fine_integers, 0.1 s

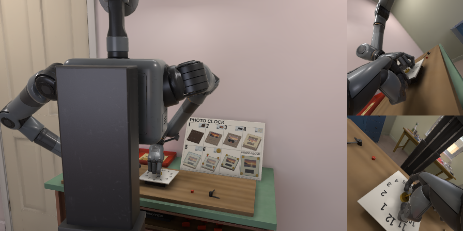R 401 -57 872, 0 0 -100, -100 3 0, 19, tips 17 22 108, 26 71 109, 6 44 75, -13 40 67. L 378 35 873, 16 -60 -79, -20 76 -62, 0, tips 23 -44 81, 23 -47 124, 6 -44 75, -13 -40 66. Base. Camera -789 -277 1406, 97 12 -21, 13 -99 1
40094,-5714,87152,-21869,22492,-11,1913,1682,2174,10761,2616,7105,10942,560,4367,7478,-1310,4017,6664,37829,3495,87255,-3739,28668,-9926,0,2347,-4430,8062,2348,-4708,12376,560,-4386,7481,-1311,-4027,6650,0,0,0

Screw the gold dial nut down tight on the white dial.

39898,-5702,87167,-26597,16722,-106,1895,1698,2134,10760,2662,7132,10954,560,4378,7467,-1325,3990,6653,37804,3491,87274,-3735,28666,-9935,0,2345,-4396,8088,2350,-4636,12389,560,-4385,7471,-1301,-4028,6640,4,-3,3
